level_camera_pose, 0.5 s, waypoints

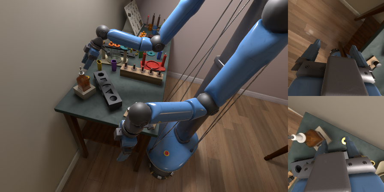R -284 532 736, -48 84 -24, -43 2 90, 56. L -15 574 255, -25 97 -6, -22 0 98, 94. Base. Camera 1439, 11 71 69, 99 -15 0
R429633434452584476457502590056 L496644314475597494478500598094 B500500500

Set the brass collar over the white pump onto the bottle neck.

R425657442460591487468500595056
